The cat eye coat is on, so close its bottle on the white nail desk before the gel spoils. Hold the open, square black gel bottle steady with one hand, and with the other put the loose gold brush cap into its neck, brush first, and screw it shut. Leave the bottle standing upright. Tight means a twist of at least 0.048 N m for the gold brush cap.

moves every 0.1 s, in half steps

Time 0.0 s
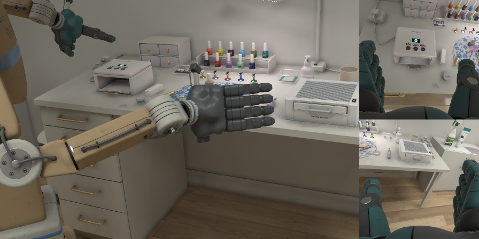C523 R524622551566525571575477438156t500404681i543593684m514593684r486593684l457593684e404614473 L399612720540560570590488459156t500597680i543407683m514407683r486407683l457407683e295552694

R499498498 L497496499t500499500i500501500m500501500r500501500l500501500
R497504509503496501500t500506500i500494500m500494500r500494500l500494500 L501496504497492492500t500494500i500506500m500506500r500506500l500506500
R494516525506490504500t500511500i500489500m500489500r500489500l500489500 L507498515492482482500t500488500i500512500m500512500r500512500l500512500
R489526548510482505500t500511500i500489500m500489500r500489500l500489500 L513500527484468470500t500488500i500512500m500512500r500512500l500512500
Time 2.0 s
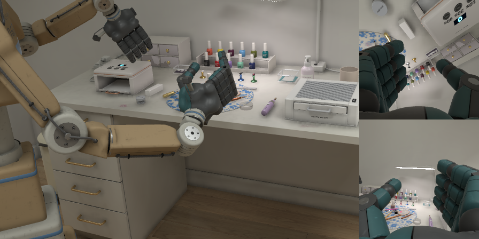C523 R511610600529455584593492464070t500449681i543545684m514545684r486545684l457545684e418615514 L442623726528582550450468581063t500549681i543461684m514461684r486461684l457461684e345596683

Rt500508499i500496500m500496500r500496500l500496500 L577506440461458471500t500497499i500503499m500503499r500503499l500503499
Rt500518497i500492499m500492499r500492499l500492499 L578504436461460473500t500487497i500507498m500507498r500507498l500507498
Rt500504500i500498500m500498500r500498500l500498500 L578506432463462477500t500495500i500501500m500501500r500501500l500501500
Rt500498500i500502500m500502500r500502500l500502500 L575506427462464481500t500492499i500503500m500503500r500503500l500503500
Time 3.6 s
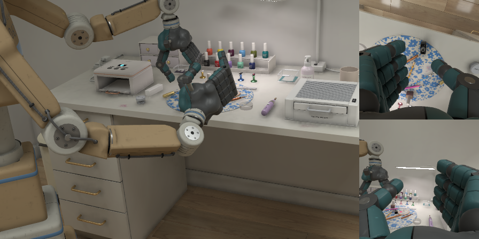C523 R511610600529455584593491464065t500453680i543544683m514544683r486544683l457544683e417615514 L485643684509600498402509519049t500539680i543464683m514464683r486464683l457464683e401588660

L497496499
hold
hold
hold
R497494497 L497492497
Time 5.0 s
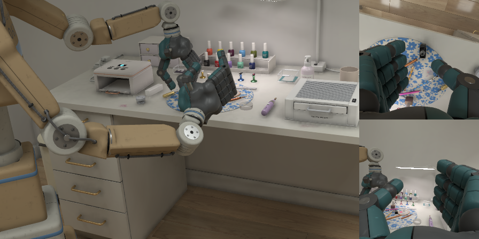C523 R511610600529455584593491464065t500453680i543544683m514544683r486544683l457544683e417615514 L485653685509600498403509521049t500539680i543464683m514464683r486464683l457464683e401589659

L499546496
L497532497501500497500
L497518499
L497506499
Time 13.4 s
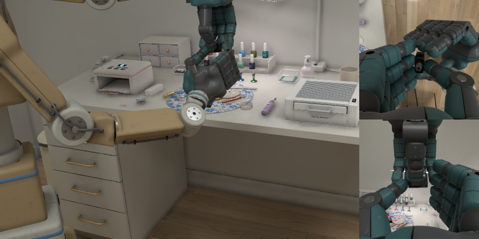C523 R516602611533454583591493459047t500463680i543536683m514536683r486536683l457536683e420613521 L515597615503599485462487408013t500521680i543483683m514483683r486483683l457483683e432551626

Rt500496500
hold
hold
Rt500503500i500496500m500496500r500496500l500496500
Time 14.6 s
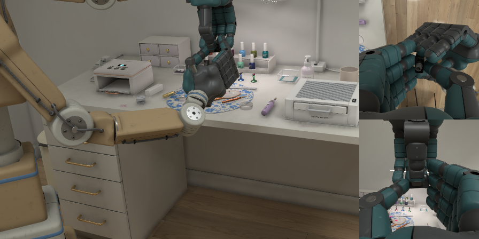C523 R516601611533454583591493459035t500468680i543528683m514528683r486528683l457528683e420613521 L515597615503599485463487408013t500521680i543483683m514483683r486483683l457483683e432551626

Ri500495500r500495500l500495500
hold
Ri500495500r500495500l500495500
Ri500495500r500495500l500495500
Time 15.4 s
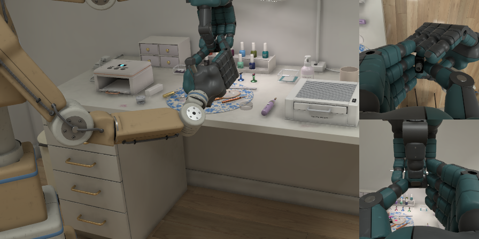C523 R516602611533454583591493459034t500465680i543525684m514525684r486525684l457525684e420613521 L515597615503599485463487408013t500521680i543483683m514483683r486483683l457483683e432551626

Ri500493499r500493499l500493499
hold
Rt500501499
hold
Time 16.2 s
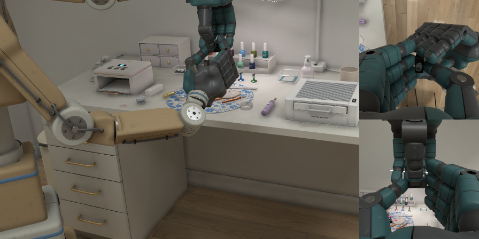C523 R516602611533454583591493459034t500464680i543524684m514524684r486524684l457524684e420613521 L515597615503599485463487408013t500521680i543483683m514483683r486483683l457483683e432551626

Rt500511497i500494498m500494498r500494498l500494498
Rt500517495i500492497m500492497r500492497l500492497
Rt500518495i500491497m500491497r500491497l500491497
hold
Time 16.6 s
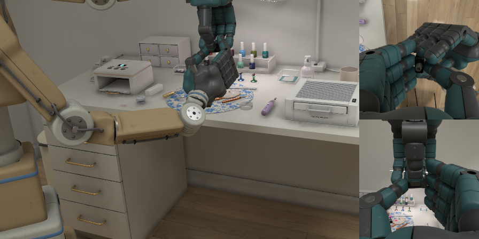C523 R516601611533454582591493459031t500466680i543523684m514523684r486523684l457523684e420613521 L515597615503599485462487408013t500521680i543483683m514483683r486483683l457483683e432551626

hold
Lt500495498i500502499m500502499r500502499l500502499
Lt500501500i500501500m500501500r500501500l500501500
Li500499500m500499500r500499500l500499500
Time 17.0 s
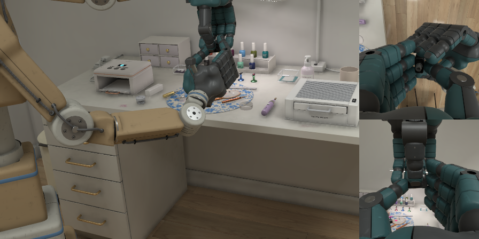C523 R516601611533454582591493459031t500467680i543523684m514523684r486523684l457523684e420613521 L515597615503599485462487408014t500522680i543483683m514483683r486482683l457483683e432551627

Lt500502500i500498500m500498500r500498500l500498500
Lt500502500i500497500m500497500r500497500l500497500
Lt500503500i500497500m500497500r500497500l500497500
Lt500507500i500493500m500493500r500492500l500493500
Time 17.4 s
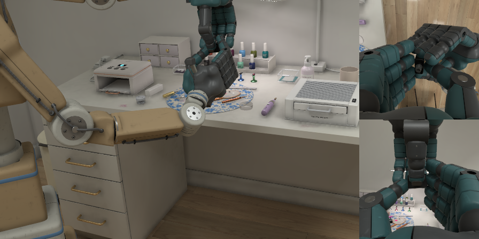C523 R516602611533454583591493459031t500467680i543523684m514523684r486523684l457523684e420613521 L515596615503599485462487408019t500524680i543480683m514480683r486480683l457480683e432551626

Lt500505500
L492498501t500504500r500495500
hold
L492490503i500499500m500499500l500499500
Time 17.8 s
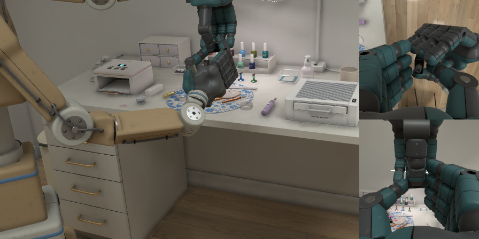C523 R516602611533454583591493459031t500467680i543523684m514523684r486523684l457523684e420613521 L515597615503599485463487408029t500529680i543474683m514474683r486474683l457474683e432551626

L493476504t500501500
L495466510
L497462516499498498500
L503468528499496496500
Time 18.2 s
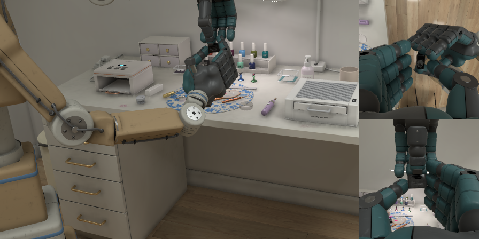C523 R516601611533454583591493459031t500467680i543523684m514523684r486523684l457523684e420613521 L516591617504599485463487408030t500530680i543473683m514473683r486473683l457473683e433547628

L511478545499492492500
L518488561497488486500
L526500578498486482500
L525504589498486482500
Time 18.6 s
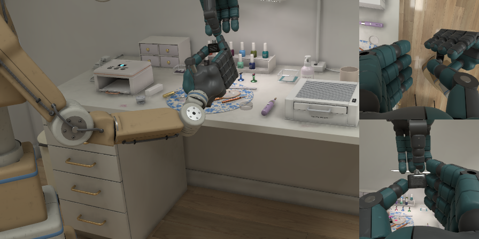C523 R516602611533454583591493459031t500467680i543523684m514523684r486523684l457523684e420613521 L522589630514598485470489405030t500530680i543473683m514473683r486473683l457473683e432546635

L520506592500492481500
L506510595503506482500
L489514599507524483500
R496496499502500499500 L471518602509540484500
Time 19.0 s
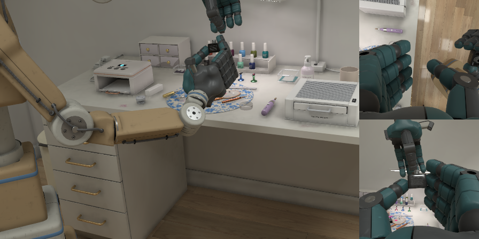C523 R516602611533455583591492459031t500467680i543523684m514523684r486523684l457523684e420613521 L524591652525596485464495407031t500530680i543473683m514473683r486473683l457473683e428550647

R496496499504500499500 L458520601513552487500
R496496501506500498500 L449520599515558489500
R498496501508498499500 L444522597517560488500
R497496499508496499500 L439522594519560487500
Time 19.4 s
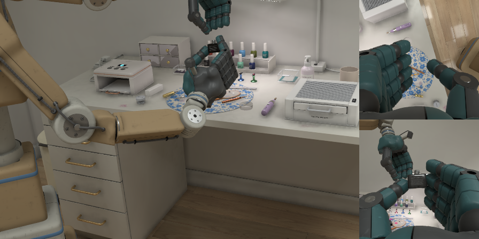C523 R516602612532451581591493460031t500467680i543523684m514523684r486523684l457523684e421612523 L515597674528595484428509431031t500530680i543473683m514473683r486473683l457473683e419558661

R497496497508498499500 L436522591520562489500
R497496497510498499500 L432522588520564491500
R497496499509496497500 L429522585522564490500
R497498497509496497500 L426522582522564490500
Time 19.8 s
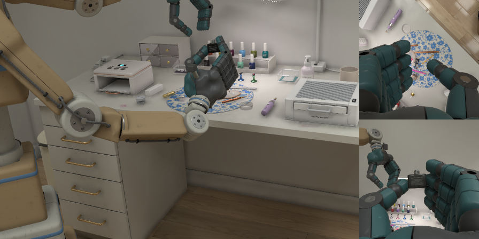C523 R516602612530446578592495461031t500467680i543523684m514523684r486523684l457523684e425609525 L502601692528595484408523469031t500530680i543473683m514473683r486473683l457473683e408564674

R497496497510498499500 L422522577522566490500
R497494497508498499500 L419520573525568492500
R497494497 L414522571525568494500
R498494494502500499500 L415522567524570496500
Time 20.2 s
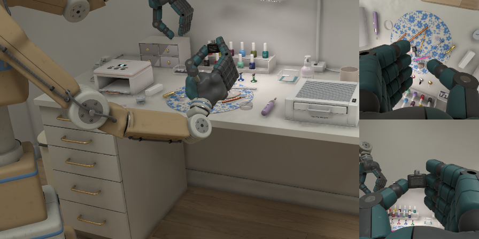C523 R516602612528440575593496463031t500467680i543523684m514523684r486523684l457523684e429606527 L482608712528595487409530530031t500530680i543473683m514473683r486473683l457473683e393569685

R496494495 L415524560524570496500
L422530551520562497500
L437540540513550502500
L460550524504536507500
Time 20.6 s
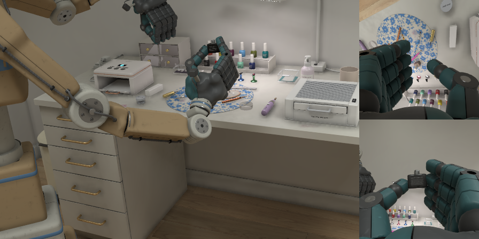C523 R516602612528440575593496463031t500467680i543523684m514523684r486523684l457523684e430606527 L467614723524596489432525568031t500530680i543473683m514473683r486473683l457473683e380572691

R499496496 L480562511496518512500
L494558500494506513500
L499542496494502508500
L496522495497500505500
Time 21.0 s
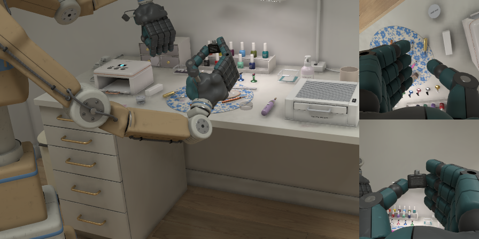C523 R516602612528440575593496462031t500467680i543523684m514523684r486523684l457523684e430605527 L463629726515597482440523576031t500530680i543473683m514473683r486473683l457473683e386571688

L494504496
hold
L497496497
hold
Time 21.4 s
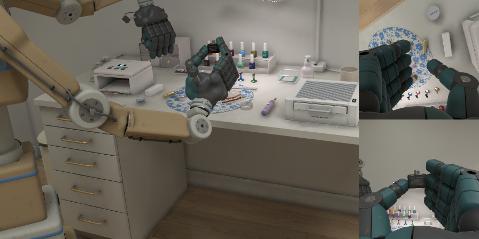C523 R516602612528440575593496462031t500467680i543523684m514523684r486523684l457523684e430606527 L463630726514597482439523576031t500530680i543473683m514473683r486473683l457473683e386571688

hold
hold
hold
hold
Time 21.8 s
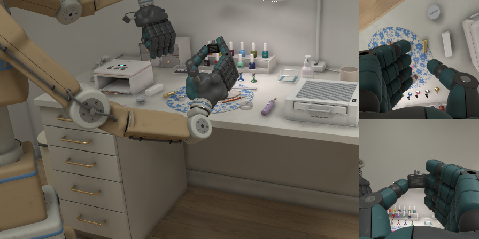C523 R516602612528440575593496462031t500467680i543523684m514523684r486523684l457523684e430605527 L463630726514597482439523576031t500530680i543473683m514473683r486473683l457473683e387571688

R495502497e518492509 L496502495e518496496
R495514497e518506509 L497516497e518508496
R497530497e518520509 L497532497e518522496
R497542497e523522511 L496542495e517532494
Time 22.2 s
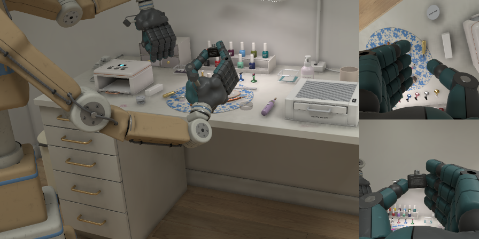C523 R516607612528440575593496463031t500467680i543523684m514523684r486523684l457523684e430609528 L463635726514597482439523576031t500530680i543473683m514473683r486473683l457473683e387575688

R497542497e523522511 L498542494e515532495
R497532497e518526509 L497534497e516530497
R496532495e515528508 L497532497e516530497
R496532495e513530506 L496532495e516530497
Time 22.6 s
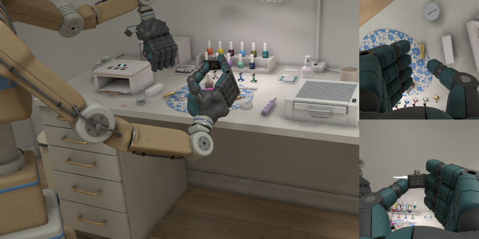C523 R516616612528440575593496463031t500467680i543523684m514523684r486523684l457523684e431617528 L463644726514597482439523576031t500530680i543473683m514473683r486473683l457473683e387584688

R496532495e513530506 L496534495e516530497
R495530497e511530507 L497532497e516528497
R495530497e511530507 L497530497e516528499
R495526497e508534504 L497524497e515528499
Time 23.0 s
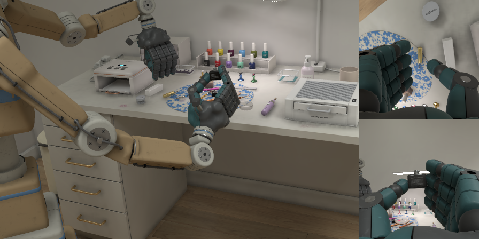C523 R516625612528440575593496463031t500467680i543523684m514523684r486523684l457523684e431626528 L463653726514597482439523576031t500530680i543473683m514473683r486473683l457473683e386593688

R497512497e503536501 L497514497e515522501
L497500497
hold
hold
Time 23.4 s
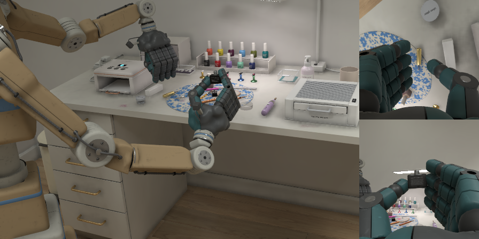C523 R516627612528440575593496463031t500467680i543523684m514523684r486523684l457523684e429632527 L463654726514597482439523576031t500530680i543473683m514473683r486473683l457473683e386597689

hold
hold
Rt500516496m500490497
Lt500496501i500495500m500495500r500495500l500495500
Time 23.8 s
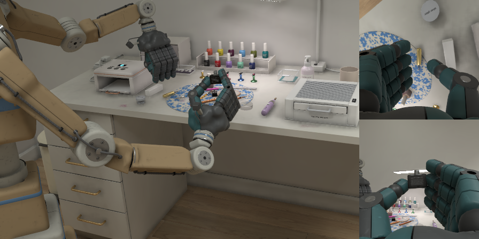C523 R516627612528440575593496463031t500467680i543523684m514523684r486523684l457523684e430632527 L463655726514597482439523576031t500530680i543473683m514473683r486473683l457473683e386597689

Lt500490498
Li500495500m500495500r500495500l500495500
Lt500490497i500494500m500494500r500494500l500494500
Lt500491497i500494500m500494500r500494500l500494500
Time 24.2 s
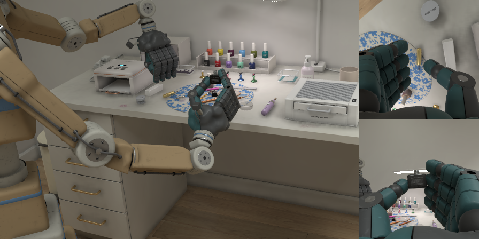C523 R516627612528440575593496463031t500466680i543523684m514523684r486523684l457523684e429632527 L463655726514597482439523576028t500522679i543468684m514468684r486468684l457468684e386597689

Lt500491498i500494500m500494500r500494500l500494500
Lt500492498i500494500m500494500r500494500l500494500
Lt500493498i500494500m500494500r500494500l500494500
Lt500493498i500494500m500494500r500494500l500494500
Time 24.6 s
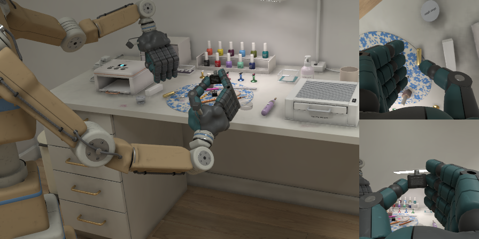C523 R516627612528440575593496463031t500466680i543523684m514523684r486523684l457523684e429632527 L463655726514597482439523576027t500514677i543461684m514461684r486461684l457461684e386597689

Lt500493498i500494500m500494500r500494500l500494500
Lt500493498i500494500m500494500r500494500l500494500
Lt500493498i500494500m500494500r500494500l500494500
Lt500493498i500496500m500496500r500496500l500496500
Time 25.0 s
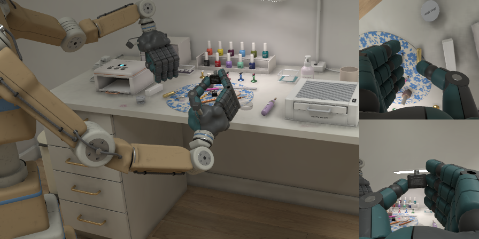C523 R516627612528440575593496463031t500466680i543523684m514523684r486523684l457523684e429632527 L463655726514597482439523576027t500507675i543454684m514454684r486454684l457454684e386597689

L499502496t500493498
L503516495503500501500
L509534495505500503500
L511548494506500504500
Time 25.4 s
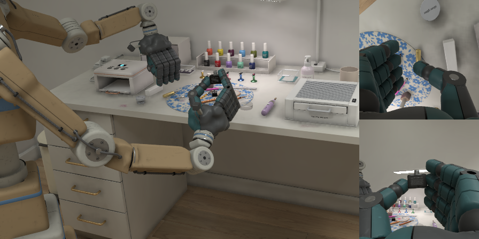C523 R516627612528440575593496462031t500466680i543523684m514523684r486523684l457523684e430632527 L464659726513598484439521576023t500501673i543452684m514452684r486452684l457452684e388597687

L508554493506500504500
L504550494
L499540496
L496526495
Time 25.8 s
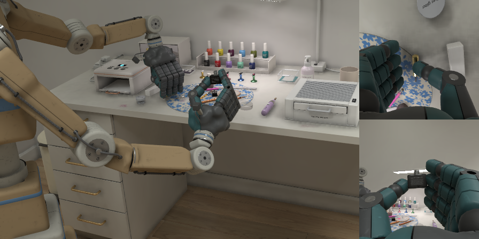C523 R516627612528440575593496462031t500466680i543523684m514523684r486523684l457523684e429632527 L466672726510598485439518577023t500501673i543452684m514452684r486452684l457452684e394598683

L496514495
hold
Lt500500501
Lt500501502
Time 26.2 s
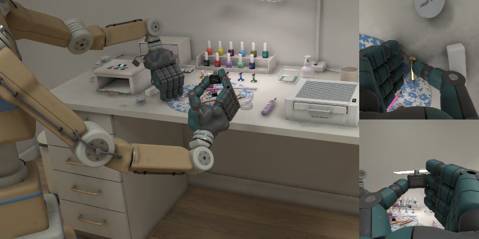C523 R516627612528440575593496463031t500466680i543523684m514523684r486523684l457523684e430632527 L465674726511598486439518577022t500500673i543452684m514452684r486452684l457452684e394598683

hold
Lt500502503
hold
Lt500501500
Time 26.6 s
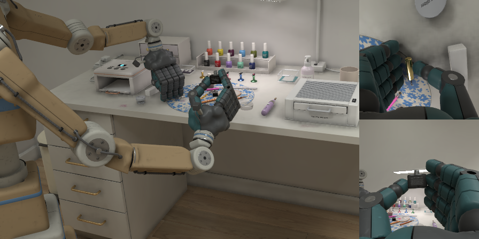C523 R516627612528440575593496462031t500466680i543523684m514523684r486523684l457523684e430632527 L466674726511598486439518577023t500501674i543452684m514452684r486452684l457452684e394598683

Lt500500499
L496496495t500500498
L497498492499498498500t500500498
L499500492497496497500t500501498
